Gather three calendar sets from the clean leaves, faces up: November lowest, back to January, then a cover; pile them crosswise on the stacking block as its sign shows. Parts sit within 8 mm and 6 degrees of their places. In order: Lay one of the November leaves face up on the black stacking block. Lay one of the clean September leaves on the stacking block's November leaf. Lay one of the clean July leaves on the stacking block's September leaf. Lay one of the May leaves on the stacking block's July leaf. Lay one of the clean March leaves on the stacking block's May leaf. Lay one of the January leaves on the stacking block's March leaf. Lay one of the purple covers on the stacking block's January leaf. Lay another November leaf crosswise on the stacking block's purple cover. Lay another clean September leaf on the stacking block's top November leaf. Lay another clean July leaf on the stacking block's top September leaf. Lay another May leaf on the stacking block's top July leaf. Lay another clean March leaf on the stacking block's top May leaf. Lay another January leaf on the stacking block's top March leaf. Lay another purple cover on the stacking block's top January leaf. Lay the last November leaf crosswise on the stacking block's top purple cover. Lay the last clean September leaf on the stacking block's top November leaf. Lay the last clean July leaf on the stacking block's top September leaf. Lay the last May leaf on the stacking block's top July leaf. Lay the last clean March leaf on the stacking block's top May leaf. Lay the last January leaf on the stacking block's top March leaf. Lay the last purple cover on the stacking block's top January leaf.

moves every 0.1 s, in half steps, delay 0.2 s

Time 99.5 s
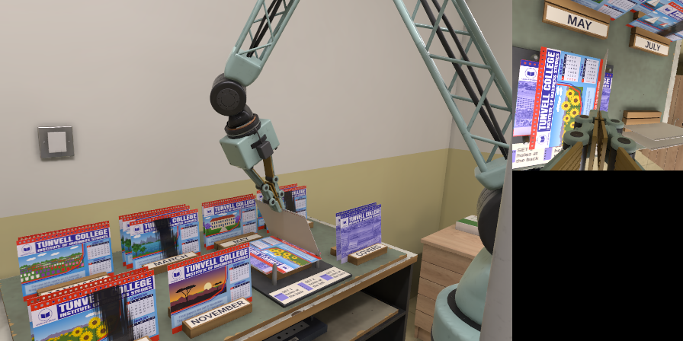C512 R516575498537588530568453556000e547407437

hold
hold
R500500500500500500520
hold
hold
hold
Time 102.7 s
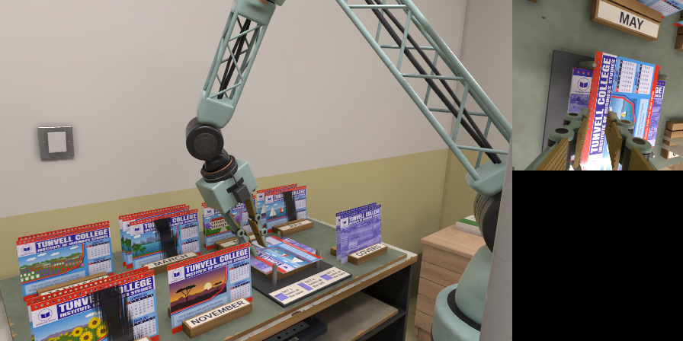C512 R501596488536589529571454553021e526419439

R480470540502536508500
R479476541502538508500
R481480542502538511500
R481482542502534511500
R483484539503532509500
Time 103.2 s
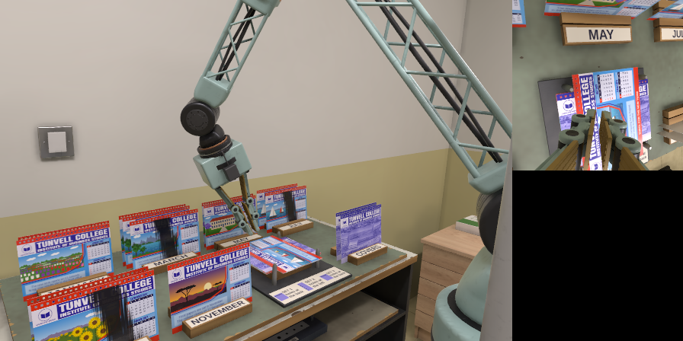C512 R496588499536592517588460528008e531419447

R481484538502532508500
R481486538502532508500
R480484540502534511500
R479486541502536511500
R479484544502536511500
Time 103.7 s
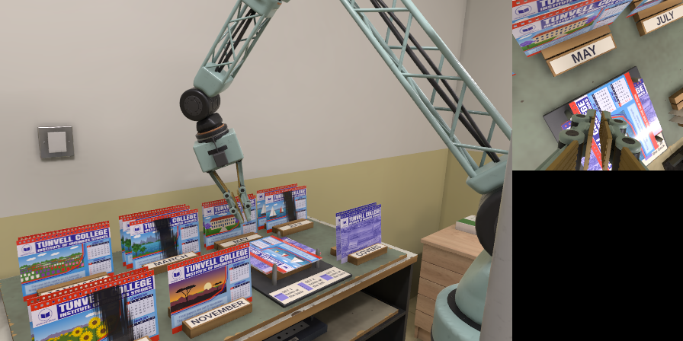C512 R491583509532594508595468499008e533421455

R479484544502536511500
R481484542502536511500
R479486544502536511500
R481486545502536511500
R481486545502536511500
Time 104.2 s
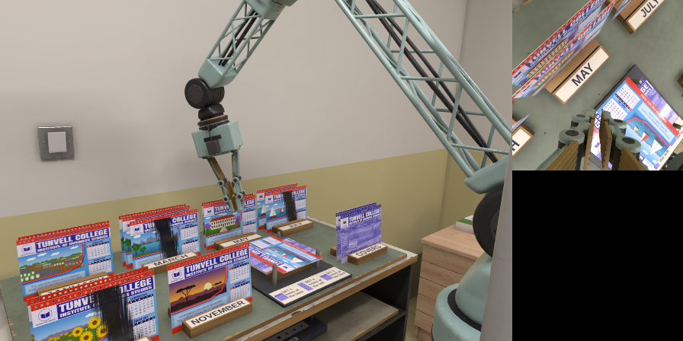C512 R485579520524597499591477467008e536423463

R481486545502536511500
R479488544502536511500
R481488545504536512500
R483488546504536512500
R486490549502532511500
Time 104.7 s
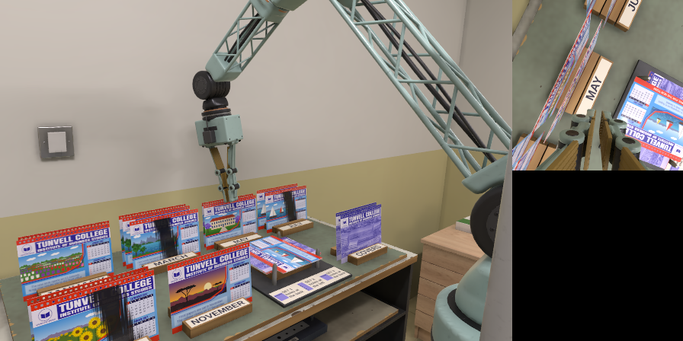C512 R480576531515599493579484440008e539425471

R486494549502526508500
R492502540501518506500
R495506528
R500504514
hold
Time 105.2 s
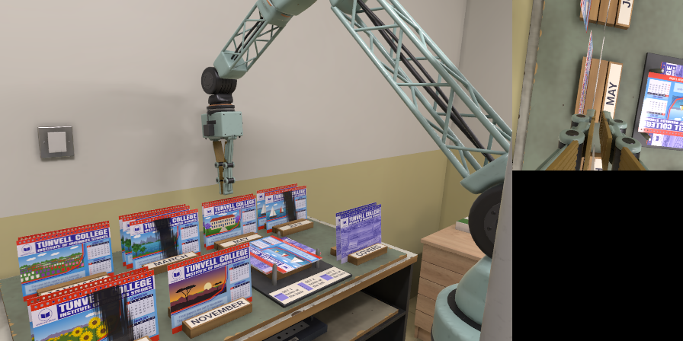C512 R477575542507599491563489423008e540429478

hold
hold
R505508503
R510518507
R515528510
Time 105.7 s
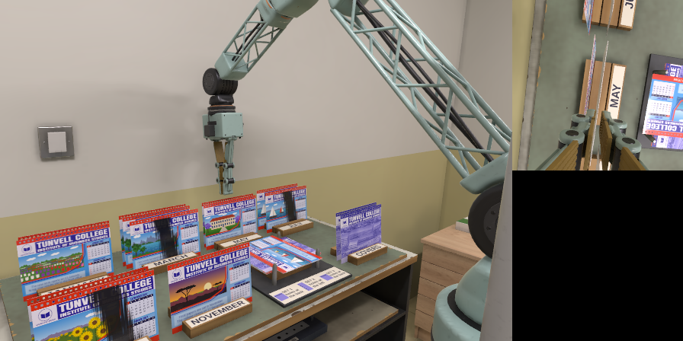C512 R477575543506599492563490423008e540429478

R516530509
R515528506
R509522504
R503514502
hold
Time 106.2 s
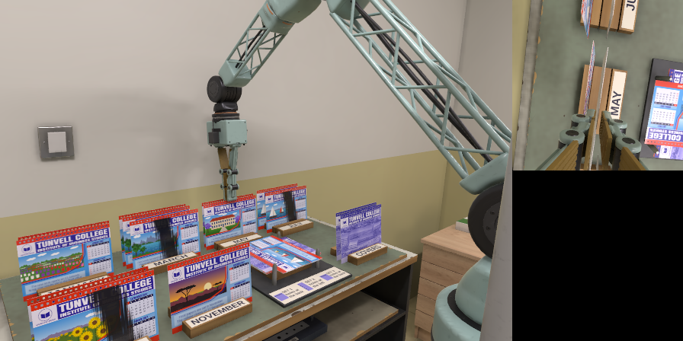C512 R481582546506599492563490423008e540431481

R500502500
R500500500502500501492
hold
hold
hold
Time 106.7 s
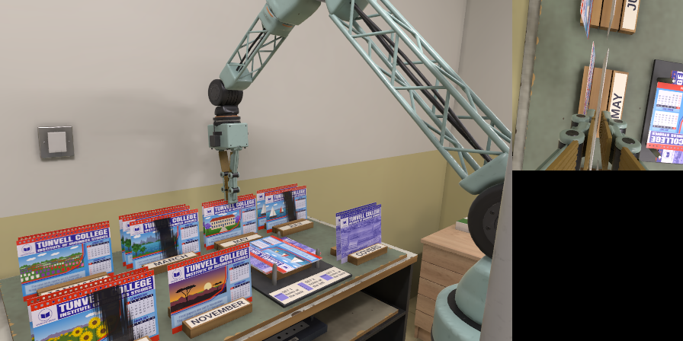C512 R481583546506600493563490423008e541430481

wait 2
R500498500
R499486502
R499468502
R502446501498498499500
R504434498498494499500
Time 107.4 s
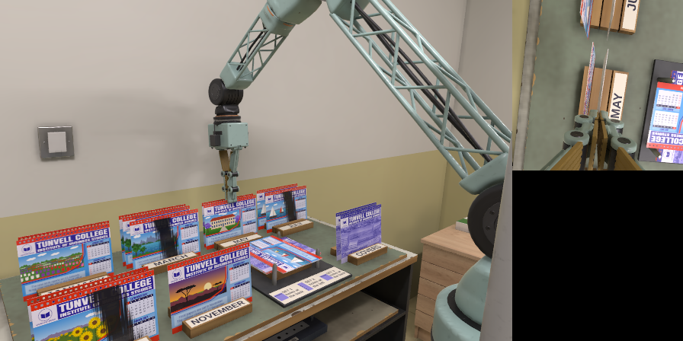C512 R480581546506600493563491423000e541429480

R511444491496484495500
R520464485495474494500
R522484481493468493500
R523488477493466493500
R520494475494466491500
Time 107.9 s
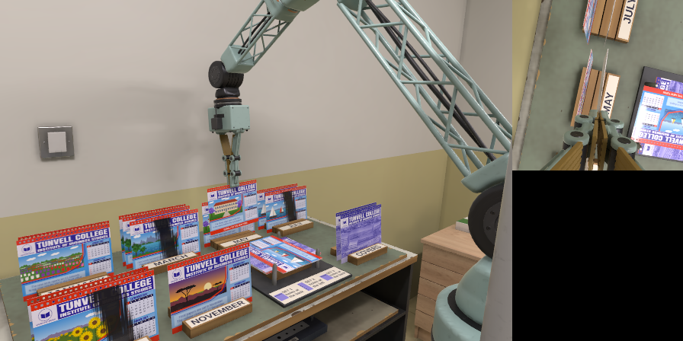C512 R484568543510599491575487435000e545425476

R520496475495466489500
R521498473495466489500
R520498470494464491500
R520498468497464491500
R522498464497464491500
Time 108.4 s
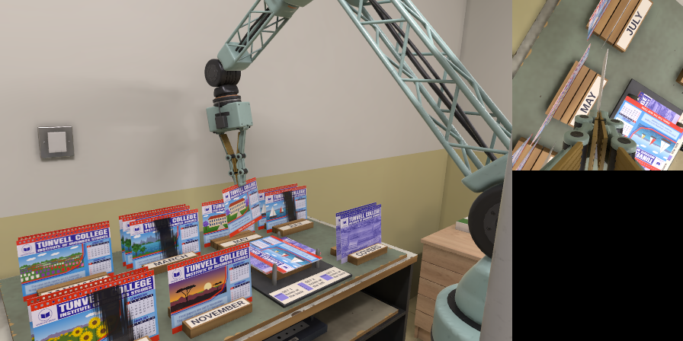C512 R489567537519598492589479460000e544423471

R523496463498464489500
R524496461498464489500
R522498457498464489500
R523500455498462489500
R523500455500462490500
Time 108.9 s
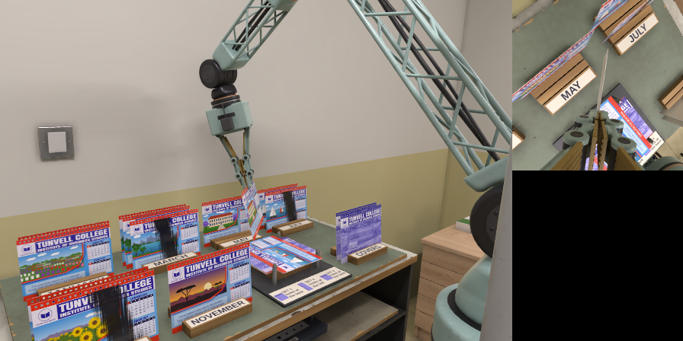C512 R495566528529596498595471492000e544418463

R526498455501464488500
R527498453501466488500
R527498453500466490500
R526500459500470493500
R522500464500476493500
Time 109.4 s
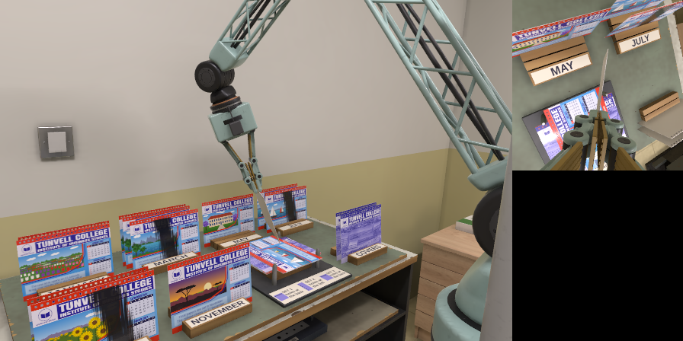C512 R502566516536593510590463523000e545412451

R524502461500474493500
R529504454501470491500
R535506449503468492500
R537514450505470493500
R532524461502478494500
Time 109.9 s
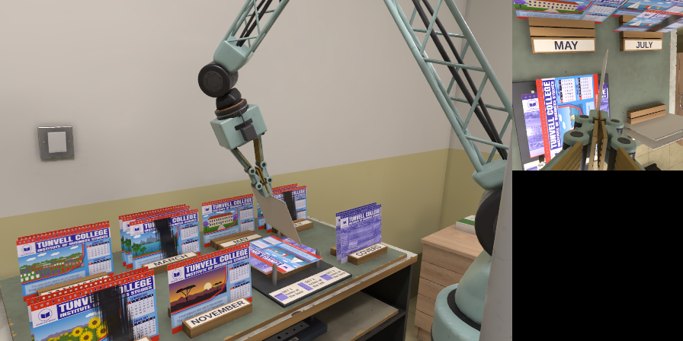C512 R511567504537590524576456548000e549407440

R522534471501486496500
R511534488
R503526495
hold
R499504502499500502500
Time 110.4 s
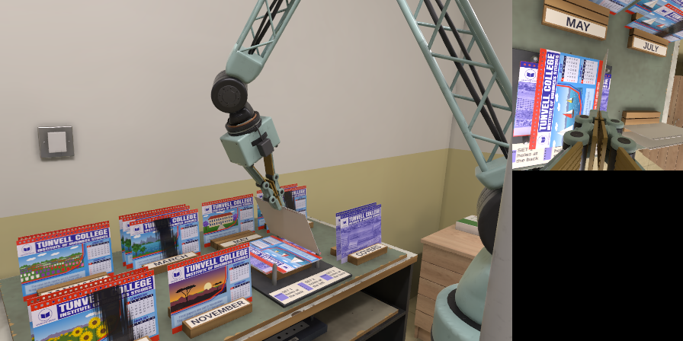C512 R516574497537588530568452555000e548406437

hold
hold
R500500500500500500520
hold
hold
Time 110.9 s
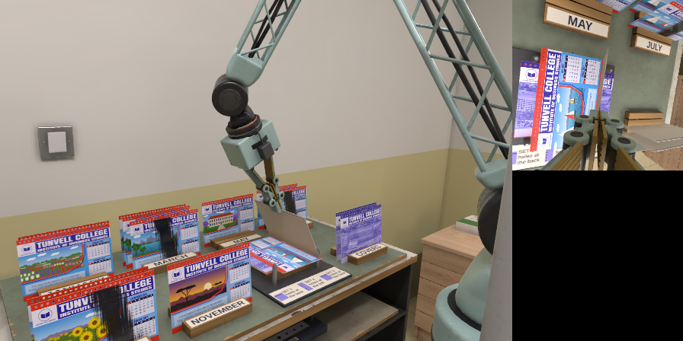C512 R516575497536588530569453556000e548406437

hold
hold
hold
R498502499
R491510492
R483522486
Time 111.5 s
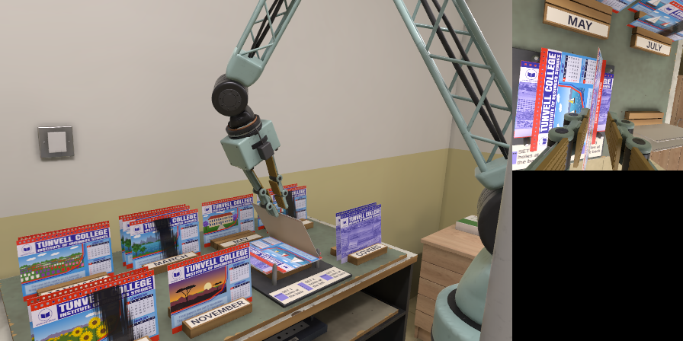C512 R516575497536588530569453556026e548407437

R473538479
R470552477
R470562477
R473564479
R478562482
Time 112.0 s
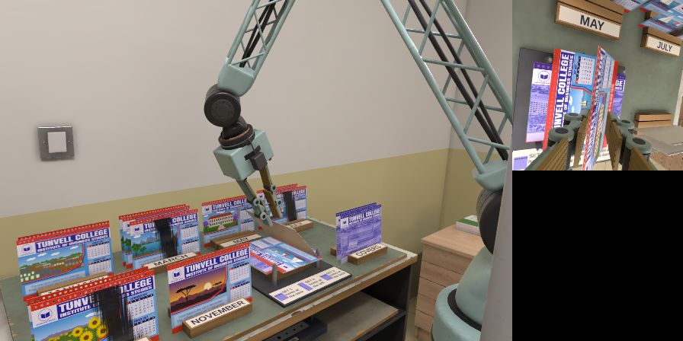C512 R510584493537588530568453556026e536413438

R481556485
R486544488
R490534493
R490524493
R490518493
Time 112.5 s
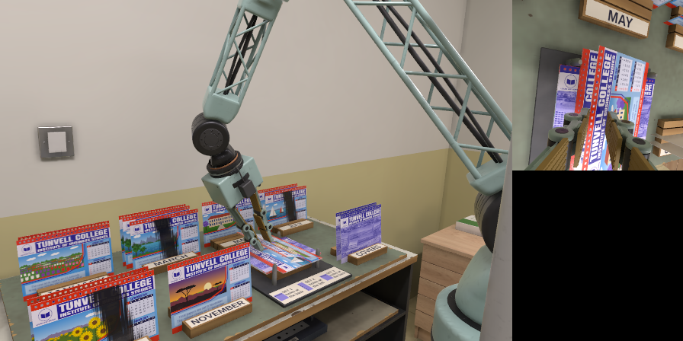C512 R505598489537588530568452555026e524421440

R490508490
R490502490
R492498494
hold
hold
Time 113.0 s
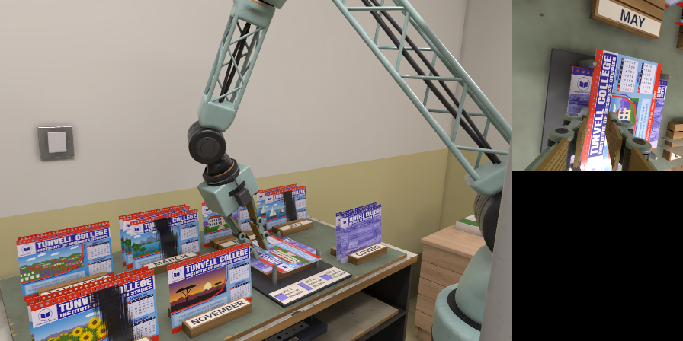C512 R502601486536588530568453556026e522422439

hold
R500484500
R494468501500502500483
R479450505501510503500
R460444512501520506500
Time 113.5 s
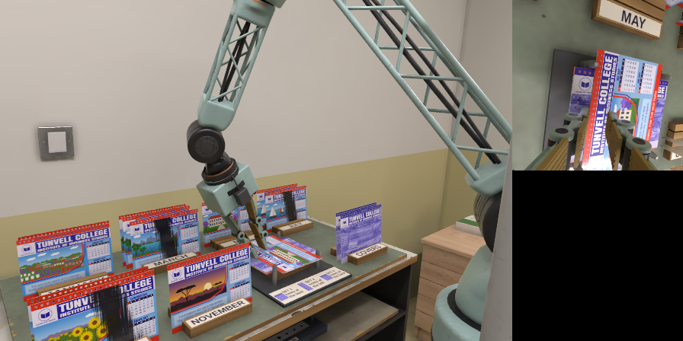C512 R502599487536588530569453556026e524421438

R454448514500528507500
R454460514500530507500
R460474512500528507500
R466482511501524506500
R465482512503524507500
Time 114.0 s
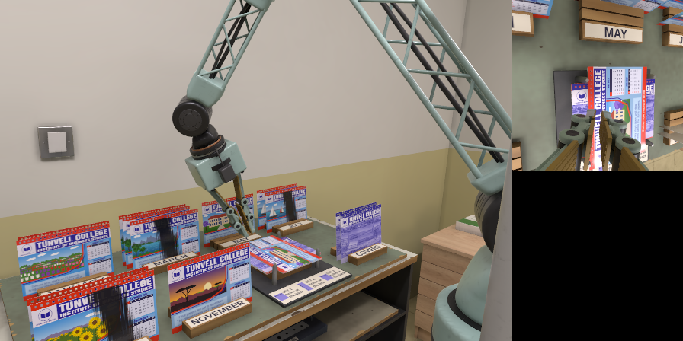C512 R491586489536591521582458538008e528418440

R459482513502526508500
R454478514502530508500
R445478516500534510500
R443480516502536511500
R444482517502536511500
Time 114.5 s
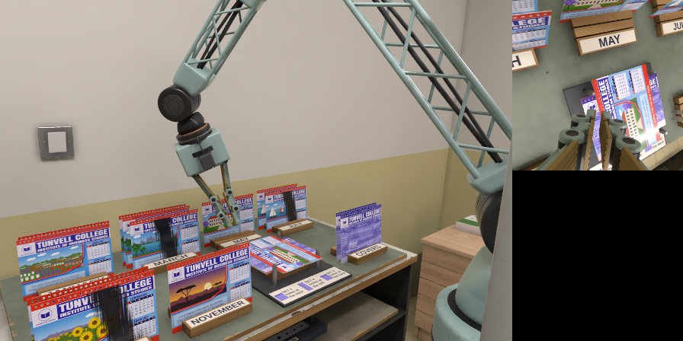C512 R481581492535592514591463518008e527421443

R441484518502536511500
R441486518501536513500
R441488518501536513500
R441488518501536513500
R439492519502536511500
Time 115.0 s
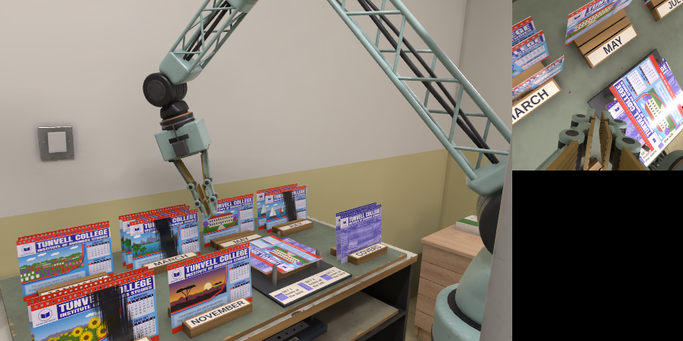C512 R464576497529596503594472483008e523425449

R440494520502536511500
R439496519501536513500
R440496517501536513500
R440498517501536513500
R439500519501536513500
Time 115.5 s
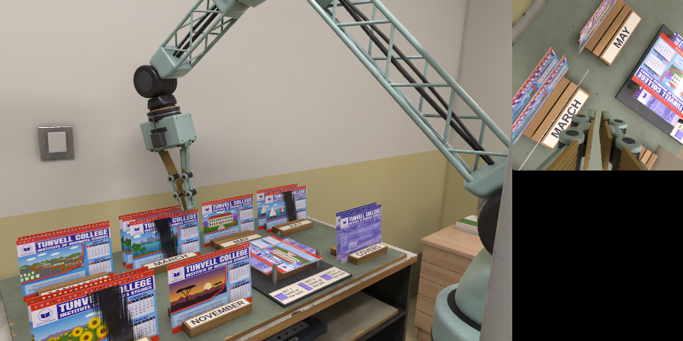C512 R448574501520598496585480452008e519431454

R440500520503534514500
R440502520503534514500
R439504519502530511500
R440504520502524508500
R454504514501514506500
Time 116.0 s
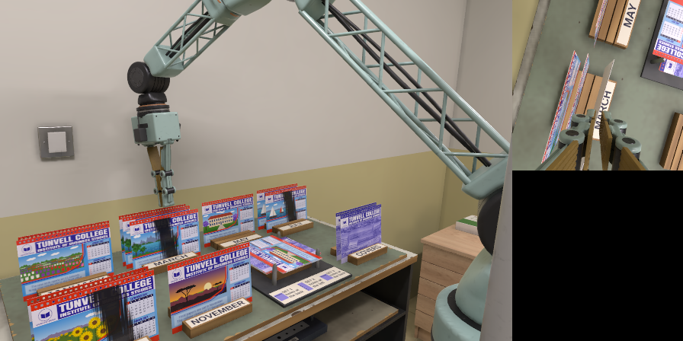C512 R432574506510599492568488427008e514437459

R470504508501506506500
R485502504
hold
hold
hold
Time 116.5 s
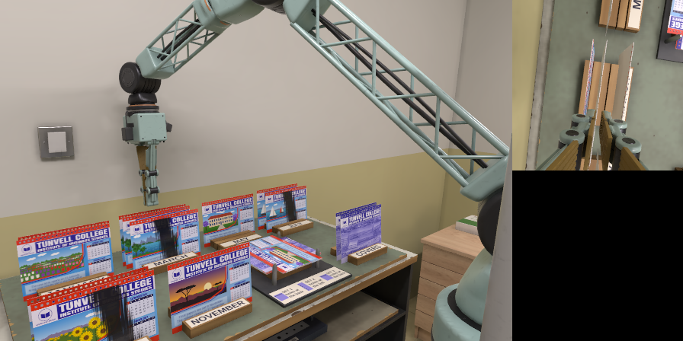C512 R425575508507599492563490423008e511441460

R508506503
R513516506
R518524510
R518530510
R514528507
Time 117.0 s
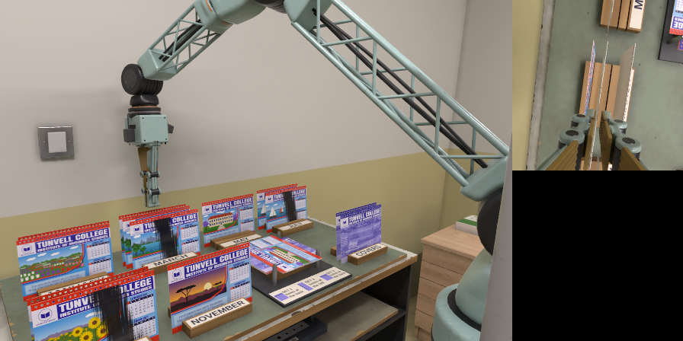C512 R427578509506600492563490423008e512440461

R511522505
R505514503
hold
R500500500
R500500500500500500492
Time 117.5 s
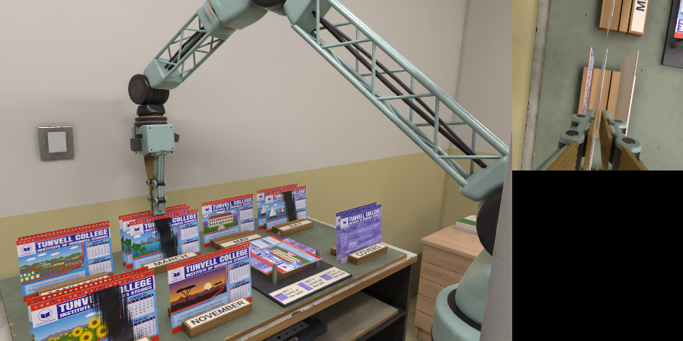C512 R429583511506600492563490423008e512441463

R500500500
hold
hold
hold
hold
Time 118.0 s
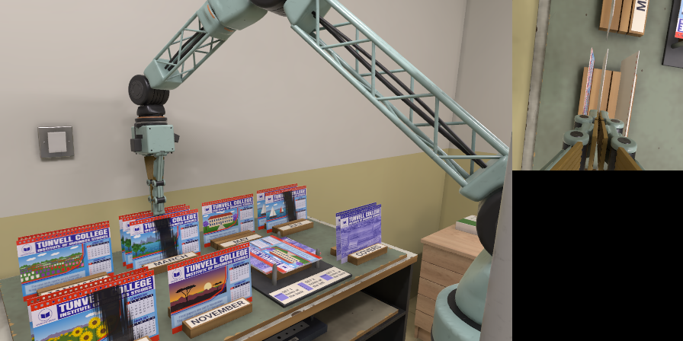C512 R429583511506600492563490423000e512441463

R500496500
R499484502
R498464503
R497432505
R495406507
R494388508
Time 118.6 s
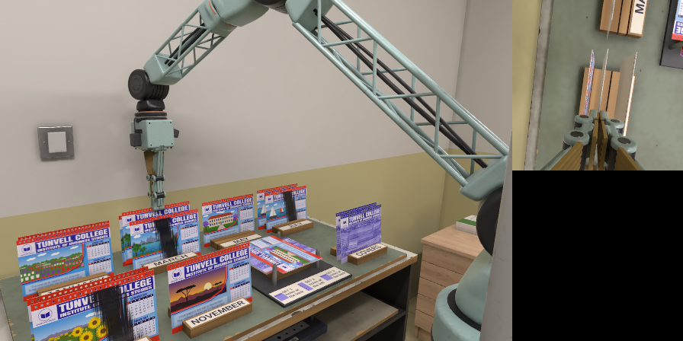C512 R429573511506600492563491423000e514439462

R496388509
R507396507
R525406505
R558430504
R584456502
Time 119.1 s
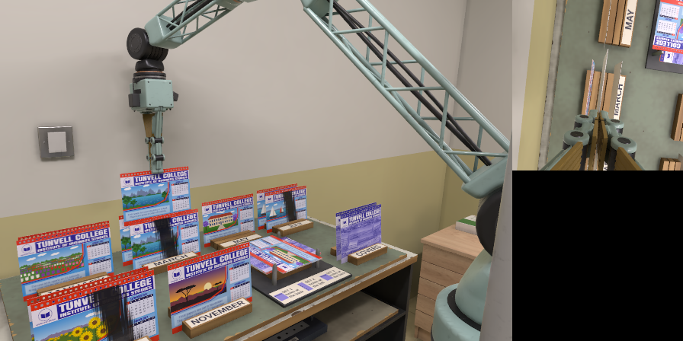C512 R431545513505600493563491423000e521431458

R590482499497492498500
R579496501496486495500
R558508501496482492500
R542510499496480492500
R539512500497472491500
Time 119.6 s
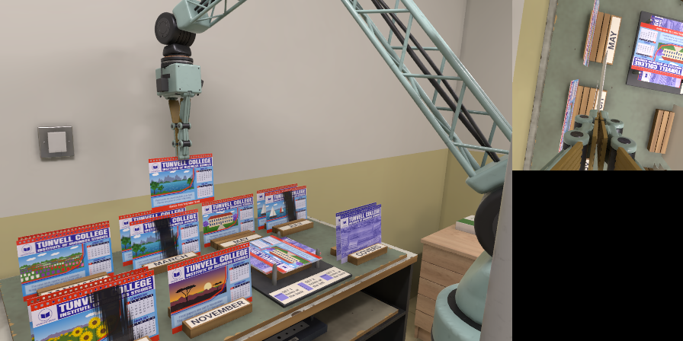C512 R451542514507599491570489430000e536420456

R546514500495466489500
R552512499494464491500
R553514497494464491500
R553514493495462489500
R552514492498462489500
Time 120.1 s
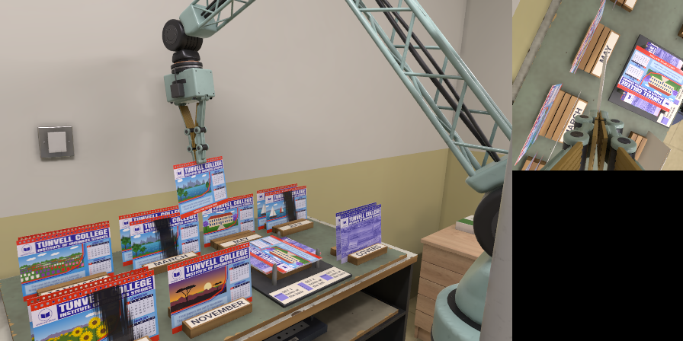C512 R463545514516598490586482452000e538419456

R553514490498462489500
R554514489498462489500
R552516487498462489500
R553514486498462489500
R556514483501462488500
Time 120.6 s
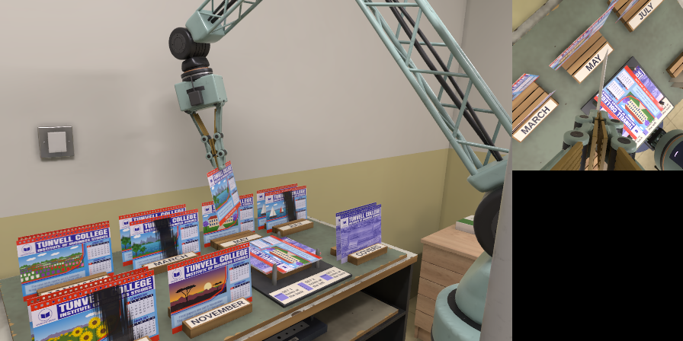C512 R477550511526596496595474485000e540416453

R557514481501464488500
R555516480501464488500
R552514480501466488500
R546510483501472491500
R539510486502476494500
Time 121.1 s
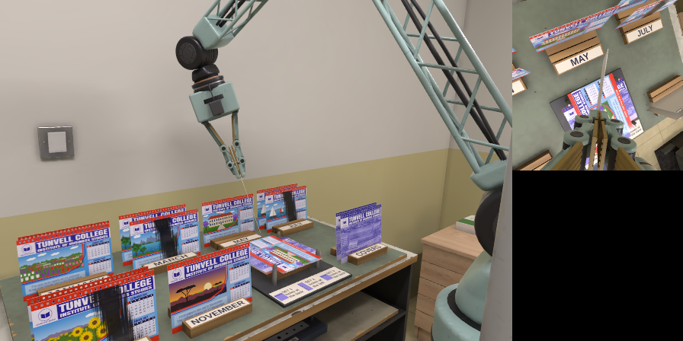C512 R491554507535594507592465517000e545411446

R539510486502476494500
R544514482503474492500
R552522477503470492500
R559530475504466491500
R561542474504464491500
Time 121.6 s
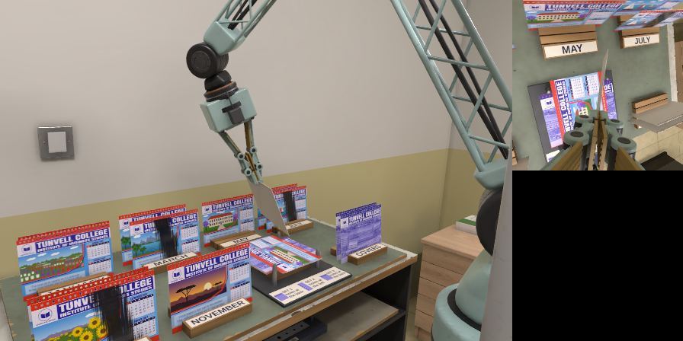C512 R505559502537591519581458541000e550406439

R556552475503466492500
R539556483502478494500
R521554490499488497500
R508544496
R504528498
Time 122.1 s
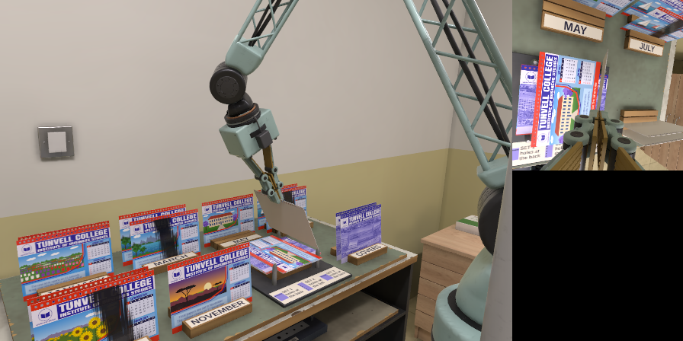C512 R515571498536588530568453556000e550405436

R500512500
hold
hold
R500500500
R500500500501500498520
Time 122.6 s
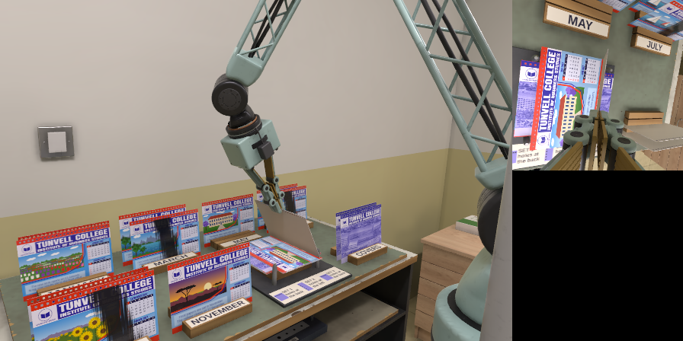C512 R516575498536589529568453556000e548406437

hold
hold
hold
hold
hold
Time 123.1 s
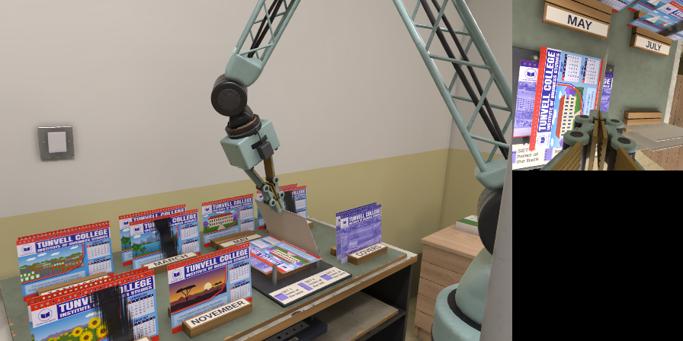C512 R516575498537588530568453556000e547407437

hold
hold
R498502499
R490510493
R483522486
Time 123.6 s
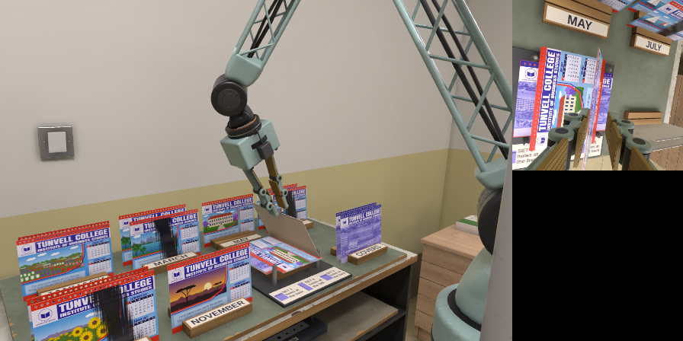C512 R516575497537588530568453556026e547407437

R473538479
R468552476
R470562477
R473564479
R480562484
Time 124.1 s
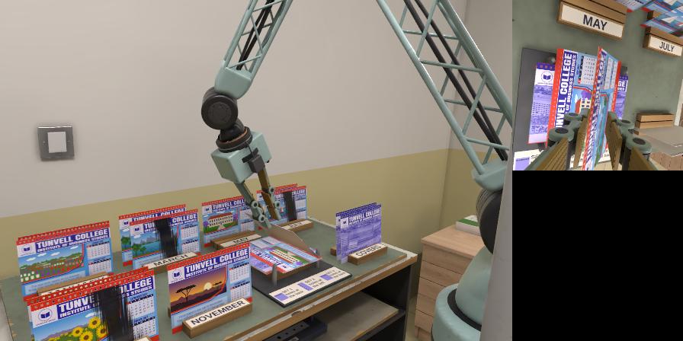C512 R509587492538588530568452555026e536413438

R483558486
R486546488
R490534490
R491524492
R490516493
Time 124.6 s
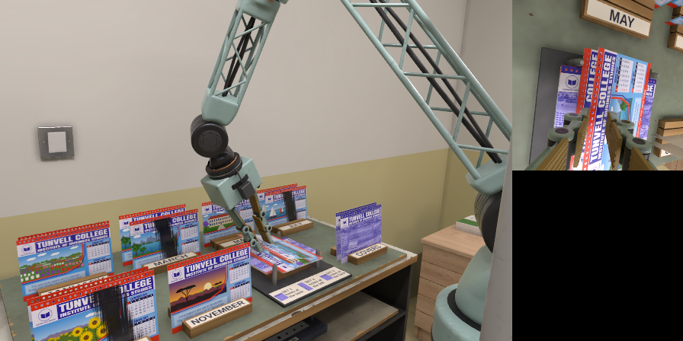C512 R505599489538588530568452555026e524421440

R488508492
R490502490
R493498493
hold
R500500500499500502500
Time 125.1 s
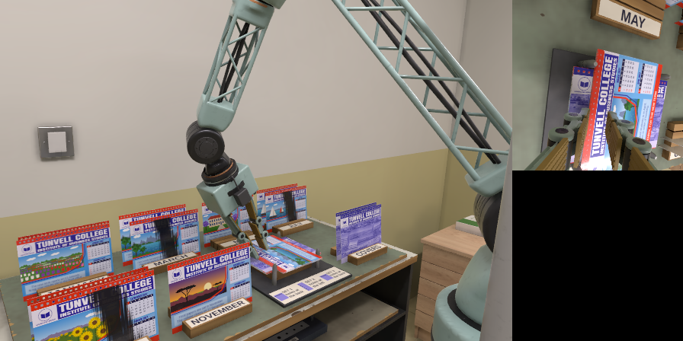C512 R502601486537588530568452556026e522423439

hold
hold
R499486502
R493470500500502500483
R468454493501506503500
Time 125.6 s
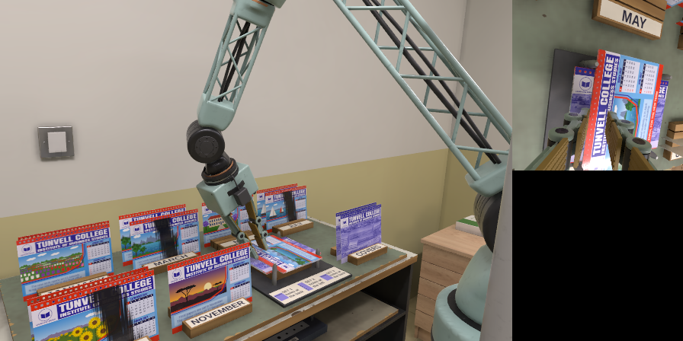C512 R502600487536588530568453556026e523422439

R439452490501512503500
R421458487501522506500
R411468488500530507500
R411474485502534508500
R410478486500536510500
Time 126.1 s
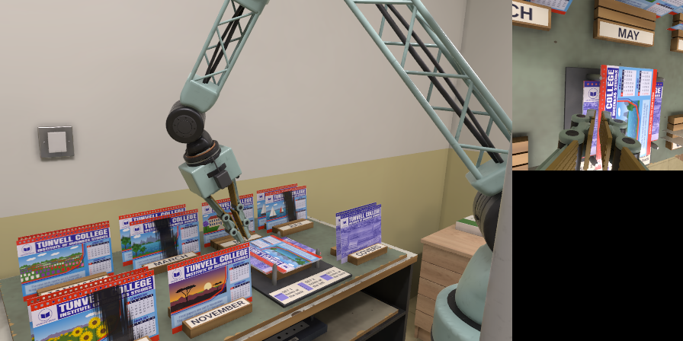C512 R485588483537590524580457542008e524420436

R411480485502536511500
R410480486501538513500
R411484485499536512500
R411482488499536512500
R411484485501536513500
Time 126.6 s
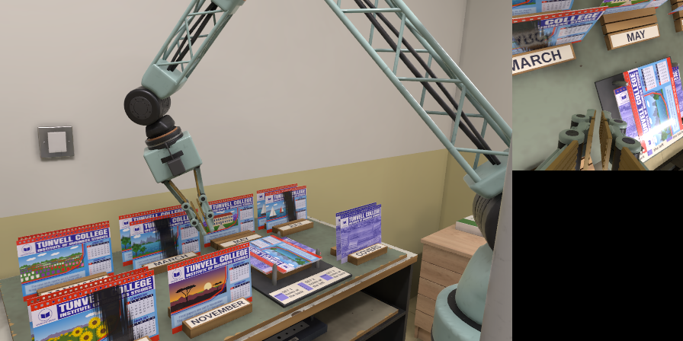C512 R464583479535593514591463516008e516426436

R410484486501536513500
R410484486501536513500
R410486486501536513500
R409486484501536513500
R409488484501536513500
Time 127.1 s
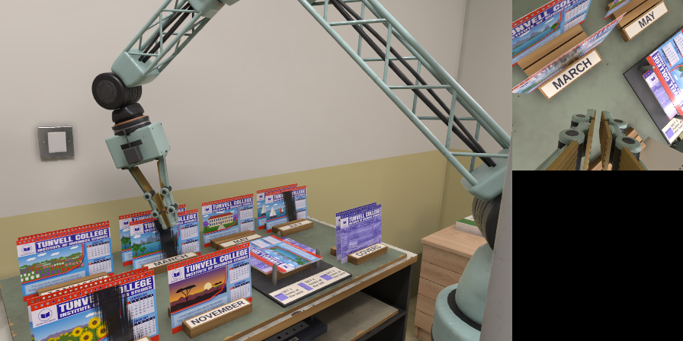C512 R438578475529596503594472482008e508433438

R408490485501536513500
R410490486501536513500
R410492486501536513500
R408494485501536513500
R408498485501538513500
